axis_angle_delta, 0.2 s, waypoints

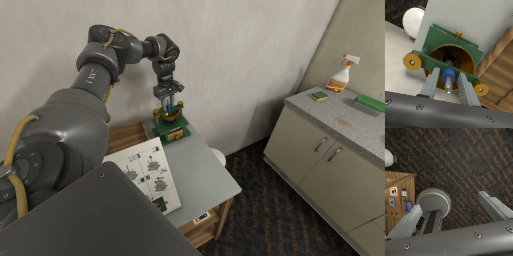R 516 -366 1166, 0 0 -100, 0 -100 0, 110. L 545 605 1007, 0 1 -100, -99 11 0, 36. Base. Head 42 44. Camera 110 55 1526, 53 48 -69, 67 -74 0

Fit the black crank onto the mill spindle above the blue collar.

right position: 0.1 0.0 0.0
left position: 0.0 0.0 0.0
base: 0.0 0.0 0.0
